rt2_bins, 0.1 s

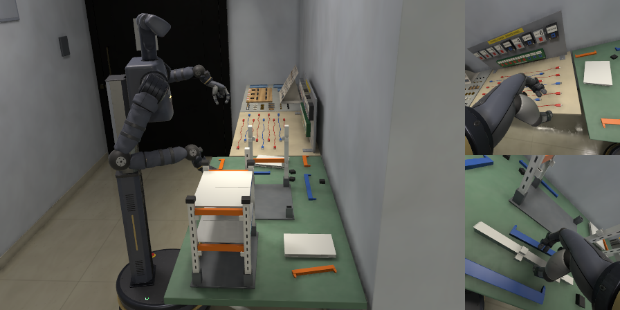R 313 -247 52, 0 0 -100, 98 -20 0, 39, tips 15 20 124, 24 74 126, 6 74 125, -10 40 66, -22 39 59. L 408 423 306, 8 -25 -97, -98 -22 -3, 40, tips 15 -19 125, 24 -74 125, 6 -75 125, -10 -40 66, -22 -39 60. Base. Camera 214 -2009 903, 9 93 -36, 99 -11 -4

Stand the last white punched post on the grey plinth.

0 128 128 125 128 128 128 151 128 128 128 128 128 128 128 128 128 128 128 128 128 128 128 128 128 128 128 128 128 148 128 128 128 128 128 128 128 128 128 128 128 128 128 128 128 128 128 128
